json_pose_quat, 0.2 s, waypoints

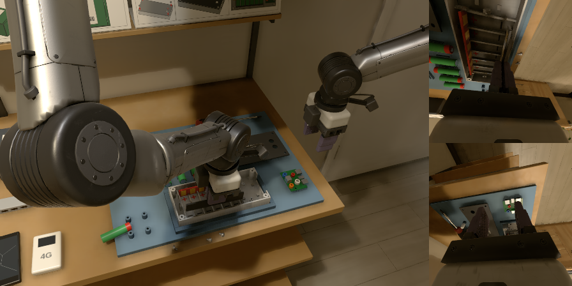R -4 -237 123, 0 0 -100, -100 -1 0, 51. L -69 39 80, 0 5 -100, -100 -1 0, 3. Base. Camera -503 213 688, 67 -25 -69, -31 -95 4
{"right": {"position": [-0.004, -0.237, 0.123], "rotation": [0.001, -0.709, 0.705, -0.001], "gripper": 0.051}, "left": {"position": [-0.069, 0.039, 0.080], "rotation": [0.017, -0.709, 0.705, 0.017], "gripper": 0.003}, "base": [0.000, 0.000, 0.000]}

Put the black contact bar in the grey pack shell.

{"right": {"position": [-0.003, -0.237, 0.123]}, "left": {"position": [-0.070, 0.038, 0.068], "gripper": 0.000}, "base": [-0.001, -0.001, 0.000]}
